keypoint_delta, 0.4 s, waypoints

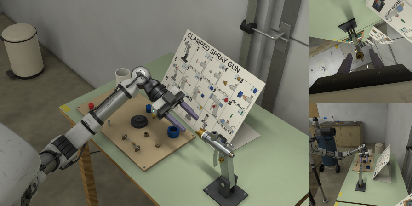R 107 873 919, 69 33 -64, 71 -21 67, 51. Base. Camera 1030, 0 65 76, 100 1 0

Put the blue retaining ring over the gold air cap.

R501467493504581566450623617 B500500500
